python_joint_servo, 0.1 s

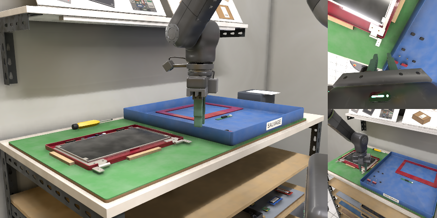R joints 24 41 98 0 41 -32, 438 -241 870, 0 0 -100, 14 -99 0, 26. Torso joints 462. Base. Camera 179 532 1064, 42 -89 -20, -91 -42 0
arm.servo_j([0.419, 0.717, 1.715, -0.008, 0.709, -0.552])
arm.gripper.move(0.026)
torso.move(0.462)
base.move(0.000, 0.000, 0.000)

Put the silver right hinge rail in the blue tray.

arm.servo_j([0.377, 0.768, 1.697, 0.001, 0.673, -0.150])
